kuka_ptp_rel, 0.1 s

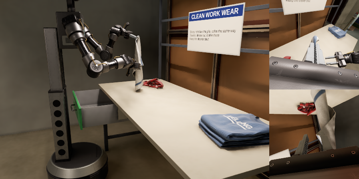R joints 21 27 -26 98 -45 -12 37, 570 -94 1065, 50 79 -36, -84 54 0, 34. L joints 38 -13 -13 124 70 -111 -80, 588 90 1320, 71 -60 -36, -64 -76 0, 3. Torso joints 945. Base. Camera 261 -1898 1340, 15 96 -24, 99 -16 -1

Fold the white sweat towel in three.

R: PTP_REL {A1 -2.19, A2 -1.52, A3 0.03, A4 3.25, A5 3.26, A6 -4.93, A7 -0.50}
L: PTP_REL {A1 -0.04, A2 0.09, A3 -0.08, A4 0.17, A5 -0.07, A6 -0.05, A7 0.19}
L: GRIP(0.0)
